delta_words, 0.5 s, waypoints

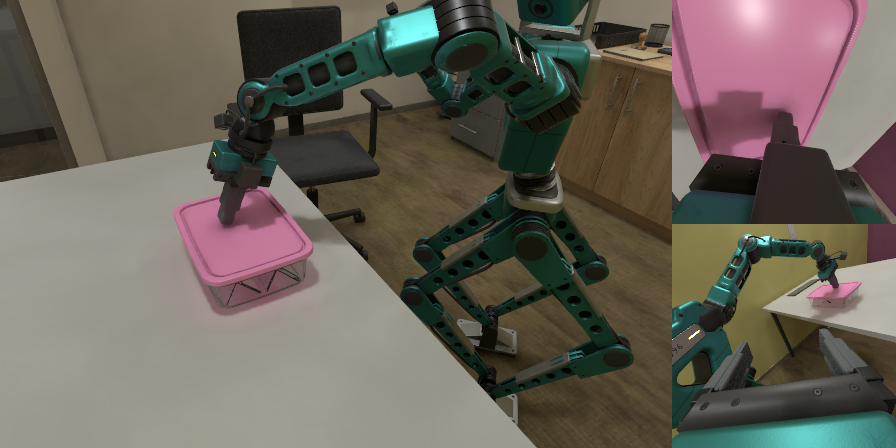R 159 278 1144, -12 15 -98, -97 18 15, 94. L -191 408 646, -38 92 -10, -81 -38 -45, 0. Camera 498, -1 55 83, 100 1 0

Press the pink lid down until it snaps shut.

R right 0 L right 1 down 6
